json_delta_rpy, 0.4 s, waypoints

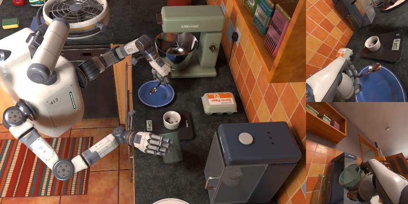R 547 161 154, 84 52 -17, 41 -39 82, 66, tips 17 6 124, 21 88 125, 4 88 125, -13 88 122, -28 83 109. L 277 437 98, 1 6 -100, -99 -11 -2, 0, tips 18 -36 106, 19 -56 108, 5 -35 98, -10 -35 92, -21 -40 52. Camera 921 -368 1112, -44 50 -75, 75 66 1

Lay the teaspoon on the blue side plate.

{"right": {"position": {"x": 17.3, "y": -15.1, "z": -4.9}, "rotation": {"roll": 10.1, "pitch": 13.4, "yaw": 2.0}, "grip": 0.54, "thumb": {"thumb_x": 0.2, "thumb_y": 32.8, "thumb_z": -5.1}, "index": {"index_x": -0.2, "index_y": -17.2, "index_z": -0.9}, "middle": {"middle_x": 0.1, "middle_y": -8.5, "middle_z": -1.0}, "ring": {"ring_x": 1.0, "ring_y": -4.0, "ring_z": -0.1}}, "left": {"position": {"x": -23.7, "y": 7.2, "z": -44.3}, "rotation": {"roll": -3.4, "pitch": 0.7, "yaw": 0.0}, "thumb": {"thumb_x": 0.4, "thumb_y": -6.0, "thumb_z": -3.1}, "index": {"index_x": 0.7, "index_y": 4.7, "index_z": -2.8}, "middle": {"middle_x": 0.0, "middle_y": -0.3, "middle_z": 0.5}, "ring": {"ring_x": -0.2, "ring_y": 0.3, "ring_z": -0.8}, "little": {"little_x": 0.5, "little_y": 0.0, "little_z": 0.6}}}
